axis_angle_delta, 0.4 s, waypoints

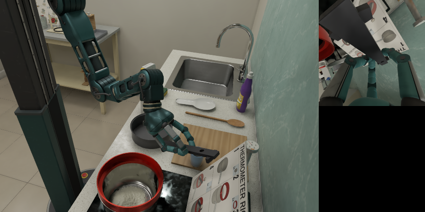R 478 -390 1122, 65 -58 -50, 66 9 75, 17, tips 0 -7 152, 31 18 156, -7 4 152. Base. Camera 366 -884 1641, 5 81 -58, 100 -4 4

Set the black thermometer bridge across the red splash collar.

position: -7.8 -5.6 0.9; rotation: 0.05 0.63 0.78 18.6; gripper: 0.3; thumb: 0.0 0.8 -0.4; index: -1.6 -0.9 -0.5; middle: 1.0 -0.7 -0.7
